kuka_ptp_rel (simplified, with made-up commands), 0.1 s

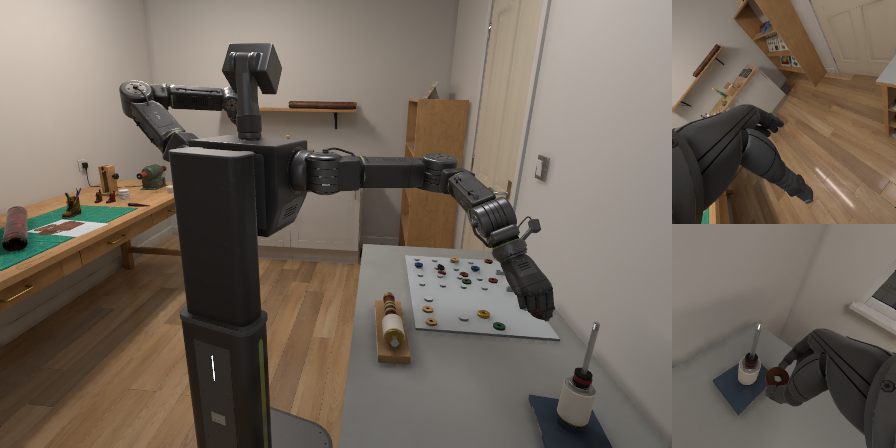R joints 90 52 97 103 -64 -49 -8, -61 -728 238, 18 -29 -94, -88 -48 -2, 16, tips 13 17 105, 13 55 105, 6 37 57, -8 35 50, -18 34 46. L joints -8 121 30 125 98 -62 52, 443 265 433, 0 0 -100, -100 0 0, 81, tips 13 10 103, 18 -89 104, 3 -89 105, -11 -90 102, -24 -88 86. Torso joints 781. Base. Camera -818 -605 626, 88 36 -31, 38 -92 2

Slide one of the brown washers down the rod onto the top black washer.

R: PTP_REL {A1 0.21, A2 2.59, A3 -1.14, A4 -3.93, A5 -0.30, A6 -0.58, A7 1.44}
R: GRIP(1.6)
L: PTP_REL {A1 -0.06, A2 0.04, A3 0.01, A4 -0.05, A5 0.00, A6 0.04, A7 -0.01}
